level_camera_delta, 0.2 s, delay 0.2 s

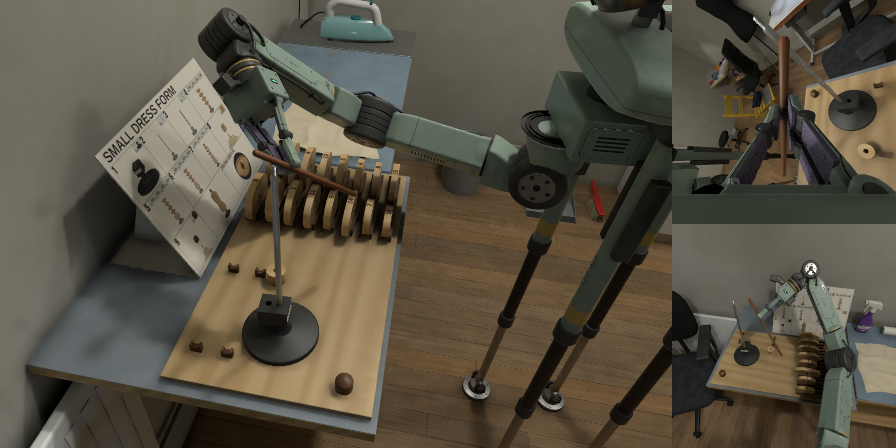R -56 445 662, 46 48 -75, -72 69 0, 9. Base. Camera 756, 3 65 76, 100 -4 0

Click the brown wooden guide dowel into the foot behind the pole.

R479500467461475532491
